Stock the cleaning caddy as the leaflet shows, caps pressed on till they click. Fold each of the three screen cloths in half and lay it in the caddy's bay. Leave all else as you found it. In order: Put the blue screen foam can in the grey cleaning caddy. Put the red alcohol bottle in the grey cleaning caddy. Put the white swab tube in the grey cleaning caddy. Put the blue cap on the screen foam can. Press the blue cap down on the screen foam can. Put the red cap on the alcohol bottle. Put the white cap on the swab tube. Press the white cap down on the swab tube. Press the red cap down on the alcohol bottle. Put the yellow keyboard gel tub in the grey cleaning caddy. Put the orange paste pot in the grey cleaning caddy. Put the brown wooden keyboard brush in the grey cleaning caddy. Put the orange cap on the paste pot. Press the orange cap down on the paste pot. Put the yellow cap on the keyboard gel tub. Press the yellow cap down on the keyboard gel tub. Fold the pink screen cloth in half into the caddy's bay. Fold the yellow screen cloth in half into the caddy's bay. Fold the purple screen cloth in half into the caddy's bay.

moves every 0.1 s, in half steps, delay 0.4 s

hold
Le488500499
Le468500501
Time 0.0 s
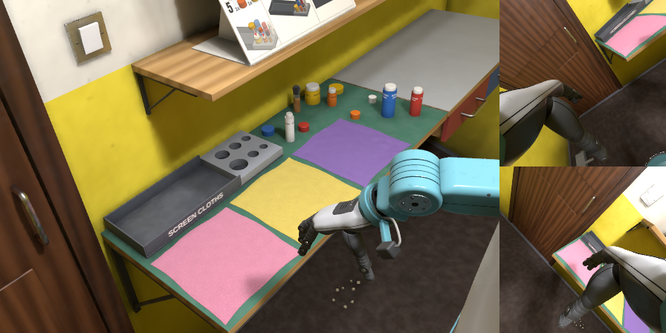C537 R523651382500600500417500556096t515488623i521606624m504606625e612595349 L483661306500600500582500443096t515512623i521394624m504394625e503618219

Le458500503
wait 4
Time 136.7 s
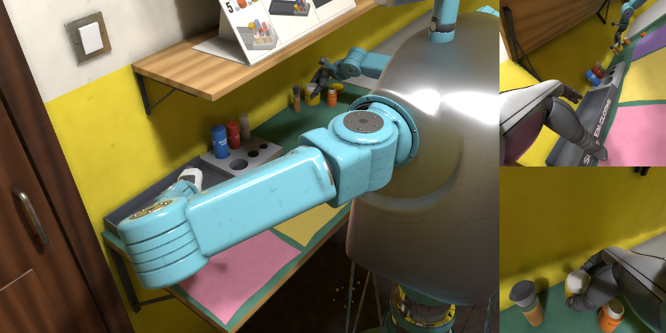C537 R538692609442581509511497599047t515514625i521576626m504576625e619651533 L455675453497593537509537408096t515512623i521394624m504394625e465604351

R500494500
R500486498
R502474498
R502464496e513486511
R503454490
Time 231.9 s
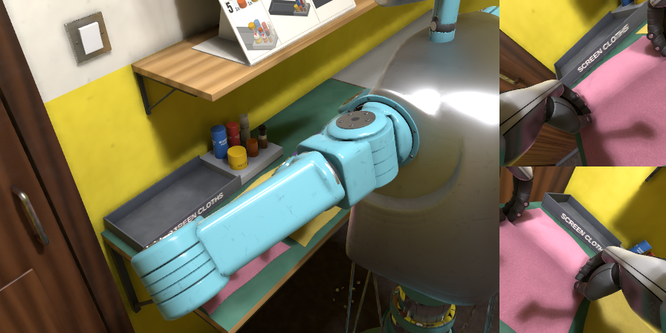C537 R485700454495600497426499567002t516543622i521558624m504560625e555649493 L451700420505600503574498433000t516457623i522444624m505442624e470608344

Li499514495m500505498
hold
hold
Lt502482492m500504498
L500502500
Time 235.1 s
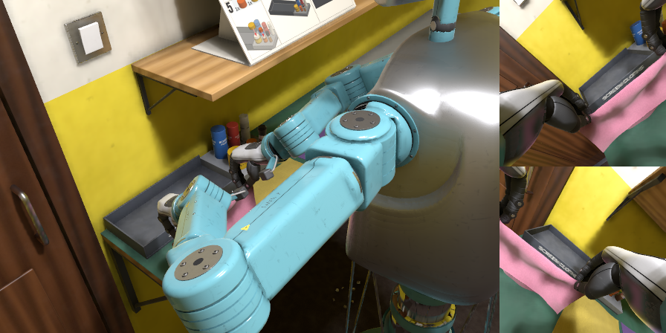C537 R483668458483598508427482566000t516543622i520559625m504559625e547635499 L450668422491598516573517434000t515456622i523445625m505446623e482603330

R500498500 L500498500
hold
hold
hold
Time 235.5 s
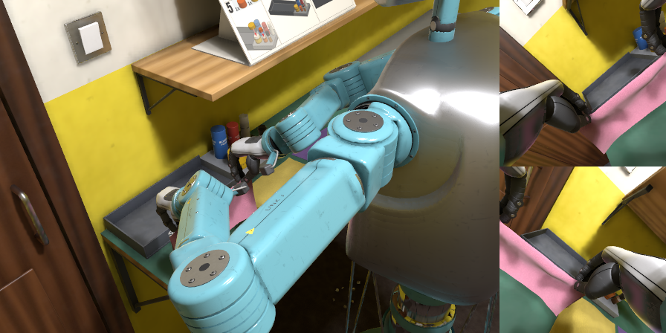C537 R482665458481598510428479566000t516543622i520559625m504559625e547633500 L450665423488598517572520434000t515456622i523445625m505446623e484603328

hold
hold
hold
hold
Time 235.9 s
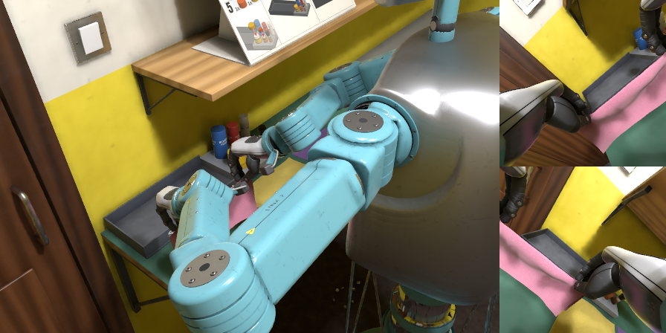C537 R482665459481598510428479566000t516543622i520559625m504559625e546633500 L450665423488598517572520434000t515456622i523445625m505446623e484603328

hold
hold
hold
hold
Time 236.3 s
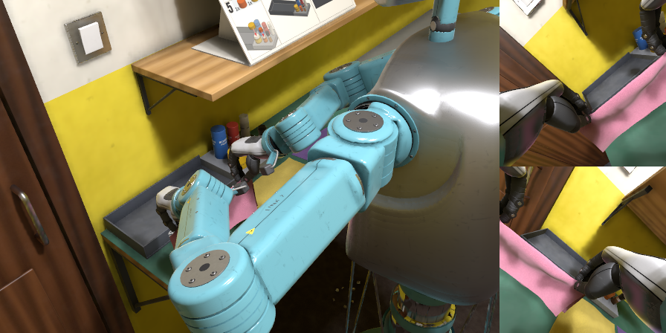C537 R482665458481598510428479566000t516543622i520559625m504559625e546633499 L450665423488598517572520434000t515456622i523445625m505446623e484603328

hold
hold
hold
hold
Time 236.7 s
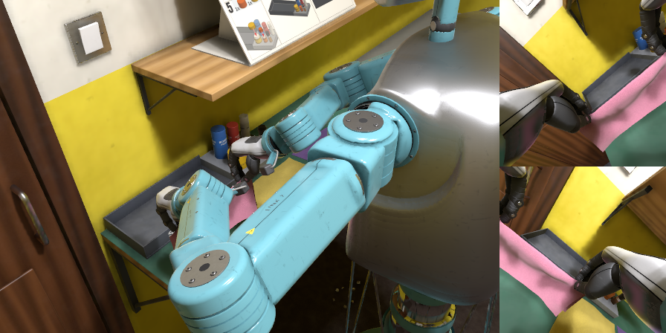C537 R482665458481598510428479566000t516543622i520559625m504559625e546633499 L450665423488598517572520434000t515456622i523445625m505446623e484603328

hold
hold
hold
hold
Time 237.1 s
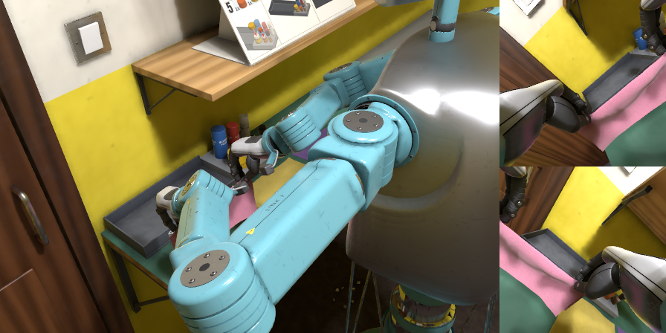C537 R482665458481598510428479566000t516543622i520559625m504559625e546633499 L450665423488598517572520434000t515456622i523445625m505446623e484603328

hold
hold
hold
R497498506502500502500 L497498506502500502500
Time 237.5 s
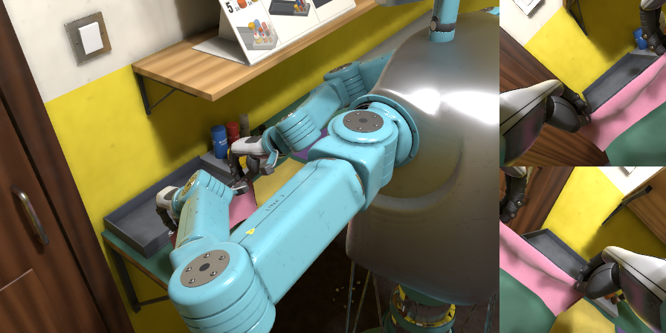C537 R482665458481598510428479566000t516543622i520559625m504559625e546633499 L450665423488598517572520434000t515456622i523445625m505446623e484603328

R493498513505500506500 L493498513505500506500
R488496523507500509500 L486496524509500509500
R483494530509500513500 L481494532511500511500
R478490541514500515500 L478492541514500515500
R473490547516500516500t502517492 L475490545516500516500
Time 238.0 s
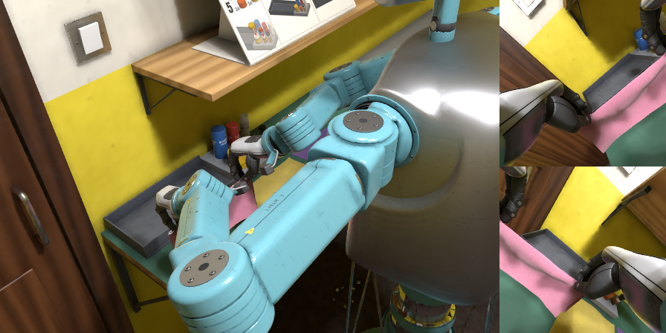C537 R482665459481597511428478566000t516543622i520559625m504559625e547633500 L449664424487598518572522434000t515456622i523445625m505446623e484603329

R471492549516500516500 L471490549516500518500
R469494550514500517500 L469494550514500517500
R467496550512500515500e512506519 L467496550511500513500
R463498552509500511500 L463498550509500511500
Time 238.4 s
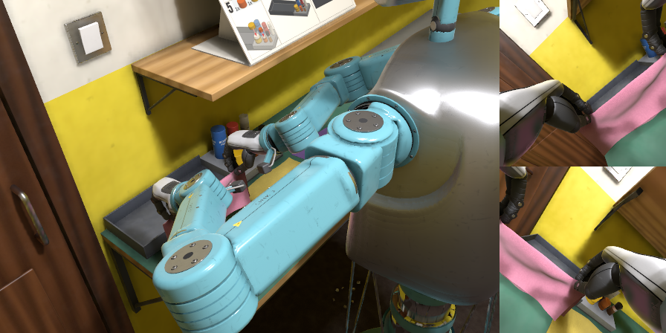C537 R478663467472594519430466563000t516544622i520559625m504559625e547632503 L445663431479594527570534437000t515456622i523445625m505446623e479603333

R461502552507500507500 L459500553507500509500
R457502553507500507500 L459504551507500507500
R457504551505500508500 L459504551507500505500
R459506549505500506500 L459506547505500506500e473502549
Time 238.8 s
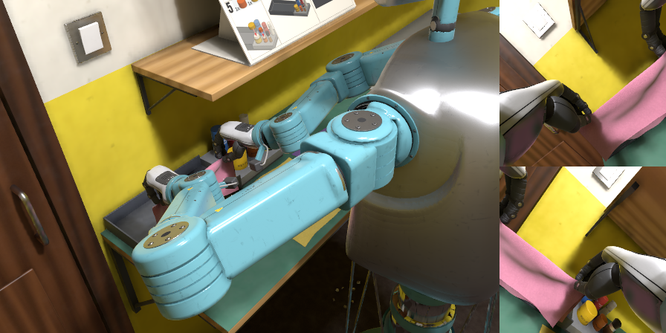C537 R471662477462588528435453559000t516544622i520559625m504559625e549631508 L438661442469588535565547440000t515456622i523445625m505446623e472604341

R463508544 L460508543e475500551
R464510540502500504500 L462510538502500504500
R467512534 L467512534
R469514530e493494493 L469514530
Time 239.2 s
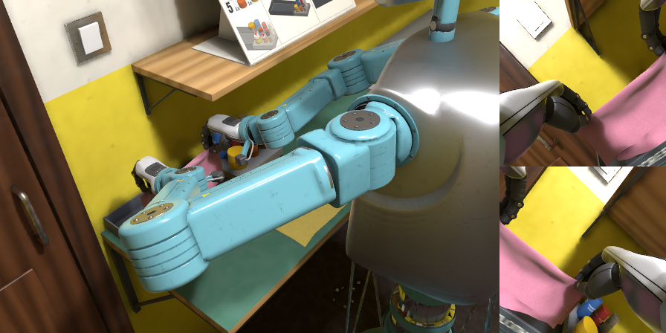C537 R462662489458585531437448557000t516544622i520559625m504559625e550630510 L429662453465585539563552443000t515456622i523445625m505446623e465605352

R471516527e493492491 L469516528
R469516528e493496489 L469516528
R469516526e492500485 L469516528
R471516527e490498485 L471516527
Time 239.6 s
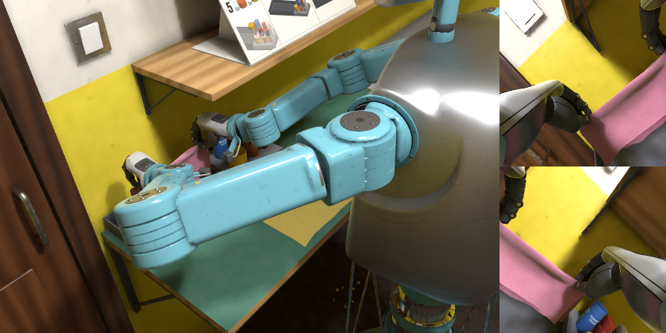C537 R454664497456584533438446557000t516544622i520559625m504559625e550630511 L422664461464584540562554443000t515456622i523445625m505446623e460606361

R474514523 L474512523
R478512521 L478512521
R483508514 L483508514
R489504509 L489506509
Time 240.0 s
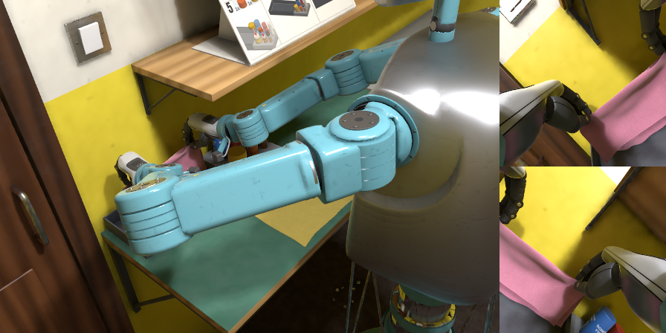C537 R448668503456584533438446557000t516544622i520559625m504559625e548629508 L415668467464584540562554443000t515456622i523445625m505446623e458608369

hold
hold
R500500502
hold
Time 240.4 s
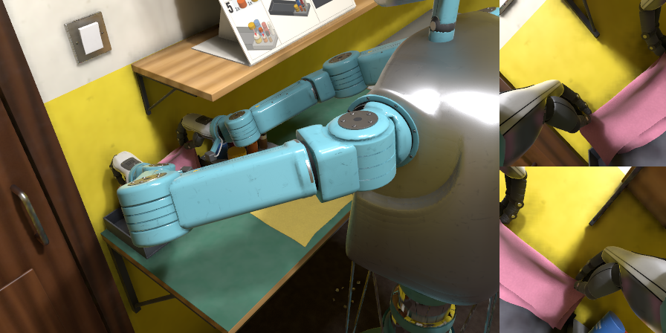C537 R443670506456584533438446557000t516544622i520559625m504559625e547629505 L411670471464584540562554443000t515456622i523445625m505446623e457610374

hold
hold
hold
hold
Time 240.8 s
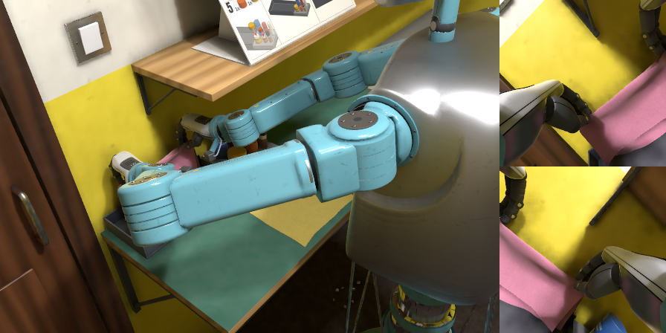C537 R443670507456584533438445557000t516544622i520559625m504559625e546629504 L411670471463584540562554443000t515456622i523445625m505446623e457610375

hold
hold
hold
hold
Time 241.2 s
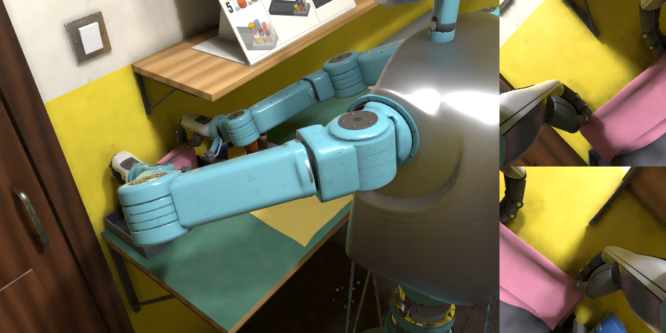C537 R443670507456584533438445557000t516544622i520559625m504559625e546629504 L411670471463584540562554443000t515456622i523445625m505446623e457610375

hold
hold
hold
hold
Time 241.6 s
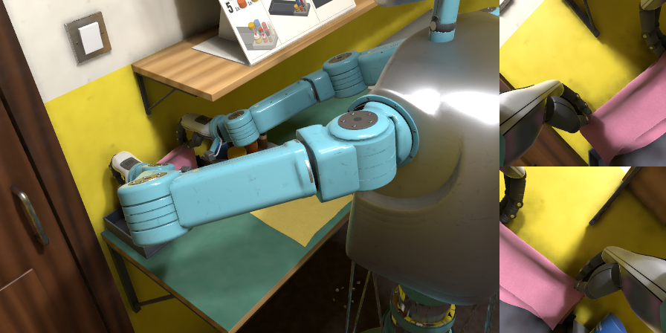C537 R443670507456584533438445557000t516544622i520559625m504559625e546629505 L411670471463584540562554443000t515456622i523445625m505446623e457610375

hold
hold
hold
L498500502
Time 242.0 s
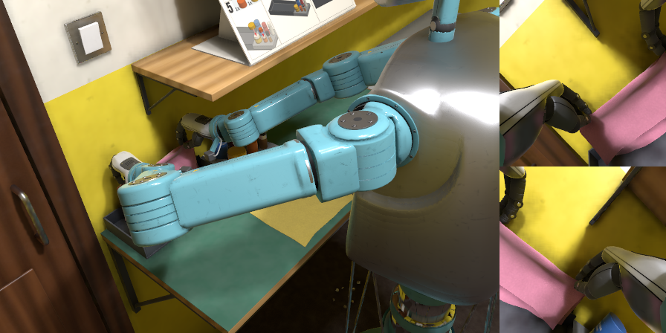C537 R443670507456584533438445557000t516544622i520559625m504559625e546629505 L411670471463584540562554443000t515456622i523445625m505446623e457610375

R498498502502500500500 L496498502
R494496505502500502500 L494496505502500502500
R492496505502500504500 L492494505504500504500
R492496505502500504500 L493496507502500504500
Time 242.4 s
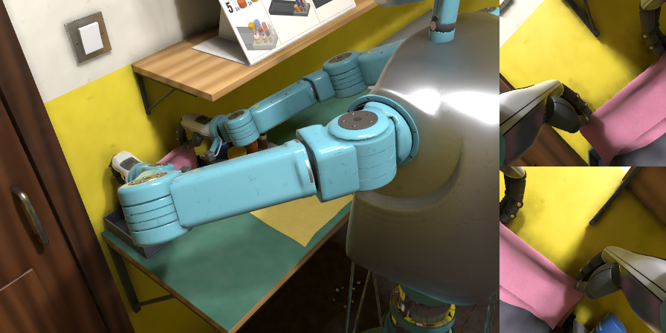C537 R443670507456584533438445557000t516544622i520559625m504559625e546629505 L411670471463584540562554443000t515456622i523445625m505446623e457610375

R493496507504500504500 L493496507502500504500
R493498507 L493498507
R494502505 L494504505
R496506504 L496508502
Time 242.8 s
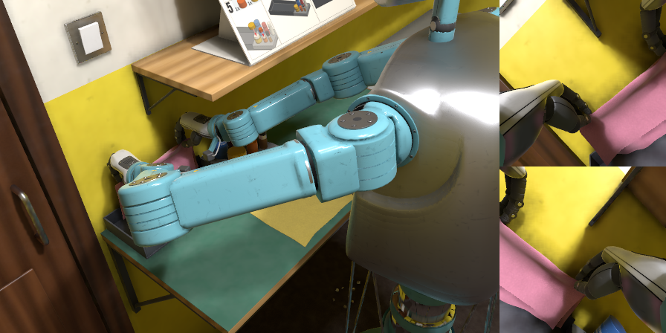C537 R442670508455582534439444556000t516544622i520559625m504559625e546628504 L409669472462583542561556444000t515456622i523445625m505446623e457610375

R498510502498500498500 L500510502500500498500
R502514500496500496500 L502512500498500496500
R504514496495500494500 L504514496495500494500
R507514493493500493500 L507514491493500493500
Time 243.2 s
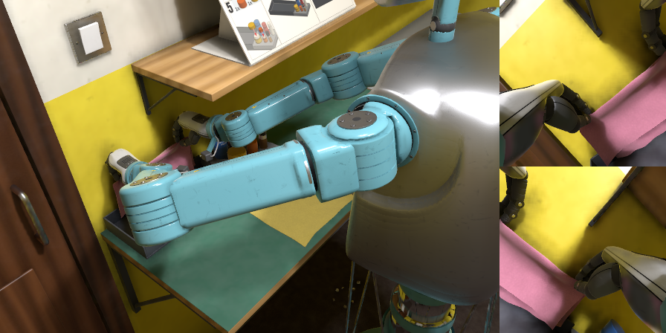C537 R441670509454581535440442555000t516544622i520559625m504559625e546628503 L408670474461582542560557445000t515456622i523445625m505446623e457611377

R511512491491500489500 L509512491491500491500
R513512489489500487500 L511510489489500487500e496472502
R515512488489500487500 L515512488486500485500e495470509
R515514486489500487500 L517514486487500487500e496474504
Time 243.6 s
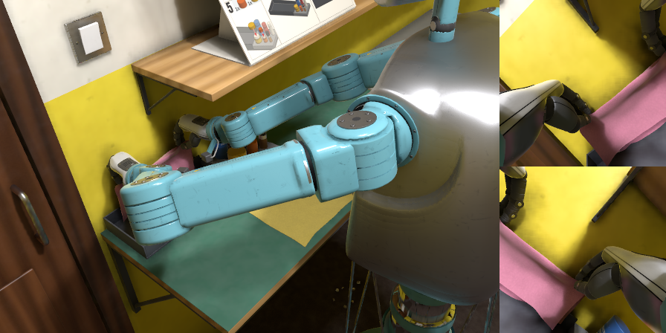C537 R441672509456584533438445556000t516544622i520559625m504559625e546629502 L409672473464584541562554443000t515456622i523445625m505446623e457612377

R517516486489500487500 L516516484489500487500
R516518484489500487500 L516518484491500489500
R517522486491500489500 L516520484491500489500
R516524484491500489500 L517522486489500489500
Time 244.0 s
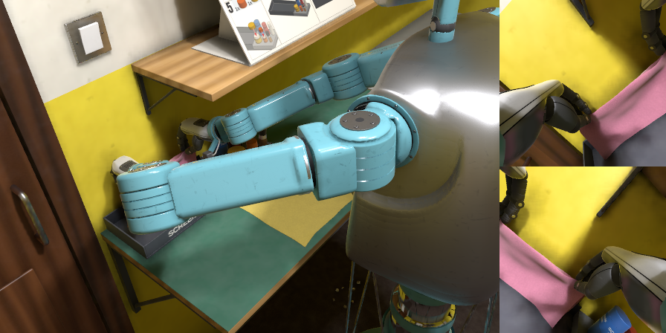C537 R444675506464589526434456560000t516544622i520559625m504559625e546629503 L412675471471590533566544439000t515456622i523445625m505446623e457607378

R516522484491500489500 L516524484489500489500
R516522484491500489500 L516522484491500491500e501502494
R519522486491502491500 L516522484491500491500
R519522486491502491500 L516522484493500491500
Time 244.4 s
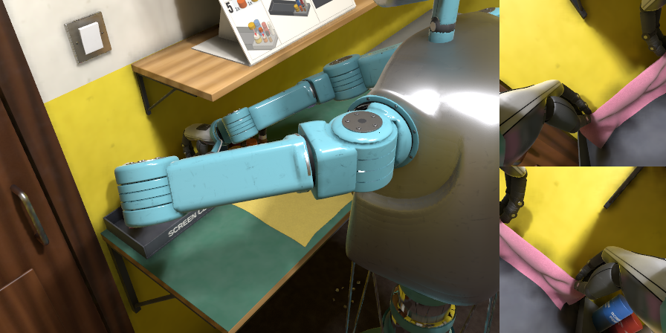C537 R448680503471594519430466563000t516544622i520559625m504559625e547630504 L415679467479594527569534436000t515456622i523445625m505446623e456604378

R517520486493500491500 L517520486493500491500
R517520486493500493500 L517520486493500493500e501508494
R517518486493500493500 L517518486493500493500e501510494
R515518486493500493500 L516518484493500493500
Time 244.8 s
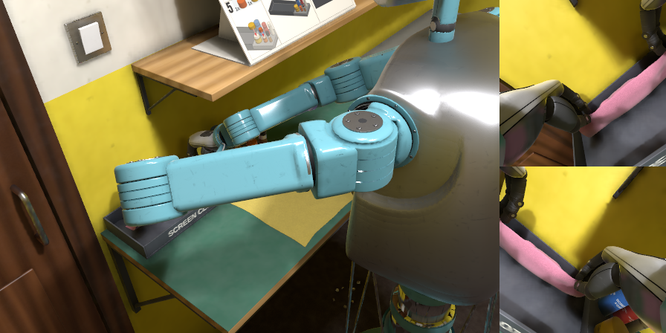C537 R452684499478597513429475566000t516544622i520559625m504559625e547632504 L419684463485597520571524434000t515456622i523445625m505446623e456604378

R513514487495500494500e502498504 L515514486495500494500
R513510489496500496500e500500504 L511510489496500496500
R509506493498500496500 L509508491496500496500
R507506493498500496500 L508504495e501506494
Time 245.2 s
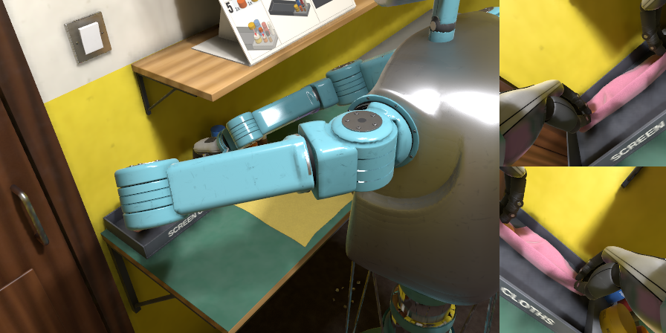C537 R455688496484598508427483567000t516544622i520559625m504559625e548634504 L423688460491598515573517434000t515456622i523445625m505446623e457605377

L506504497498500498500e501512494
R502502498 L502502498
hold
hold
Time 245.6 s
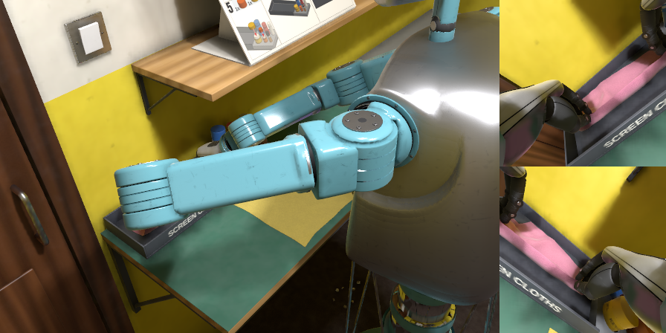C537 R458691494487599505427487567000t516544622i520559625m504559625e549634504 L425690458494599512573513433000t515456622i523445625m505446623e457605376

R502494500 L500496498502500500500
R502490498502500502500 L502490498502500502500
R504482498502500504500 L504482498504500504500
R506476495505500506500 L506474495505500506500
R508466495507500507500 L507468493507500507500
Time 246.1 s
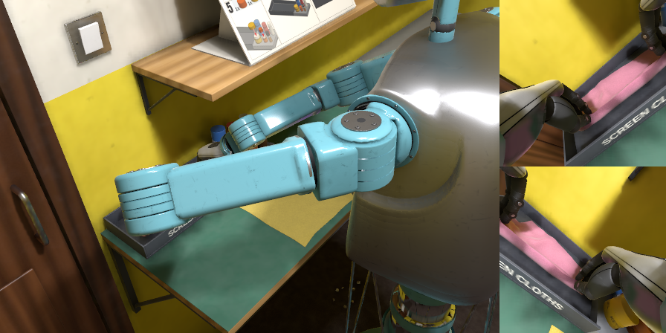C537 R458691493487599505427487567000t516544622i520559625m504559625e549634504 L426691458494599512573512433000t515456622i523445625m505446623e457606375

R509460491509500509500 L509460493509500509500
R511456489509500511500 L511456489509500511500
R515454488509500511500 L513452487509500511500
R517450486511500511500e502486516 L517452486511500511500
